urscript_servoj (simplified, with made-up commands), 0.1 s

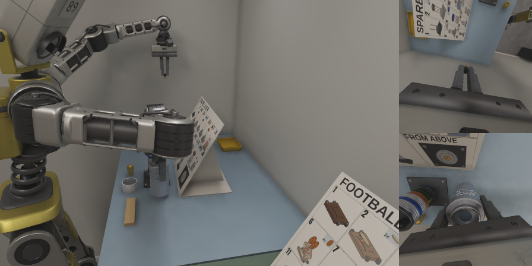R joints 85 40 -96 120 -98 84 85, 358 -118 956, 0 0 -100, -7 -100 0, 66. L joints 127 25 -123 50 -56 100 -91, 550 262 1233, 0 0 -100, -94 33 0, 10. Torso joints 469. Base. Camera 87 -863 1397, 47 81 -35, 87 -50 1
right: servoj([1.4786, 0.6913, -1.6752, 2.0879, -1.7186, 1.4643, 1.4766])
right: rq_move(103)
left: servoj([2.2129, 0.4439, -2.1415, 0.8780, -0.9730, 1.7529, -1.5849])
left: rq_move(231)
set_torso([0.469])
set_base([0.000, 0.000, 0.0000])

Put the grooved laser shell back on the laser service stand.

right: servoj([1.5769, 0.6901, -1.6040, 2.1023, -1.5859, 1.5415, 1.2275])
right: rq_move(126)
left: servoj([2.2136, 0.4440, -2.1414, 0.8779, -0.9729, 1.7538, -1.5850])
left: rq_move(255)
set_base([0.000, 0.000, 0.0001])
